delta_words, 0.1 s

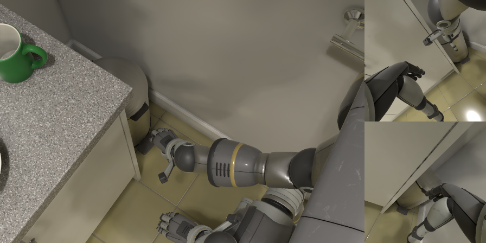R -12 1183 345, 2 100 0, -62 1 78, 81, tips 13 -10 103, 18 89 104, 3 90 105, -11 90 102, -24 88 86. L 44 1072 113, 3 100 -1, 83 -3 -55, 81, tips 13 10 103, 18 -89 104, 3 -89 105, -11 -90 102, -24 -88 86. Camera 1667, 4 94 35, 100 -4 0

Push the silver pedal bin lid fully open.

R left 1 down 20 tipaway 0 L down 20 tipaway 0
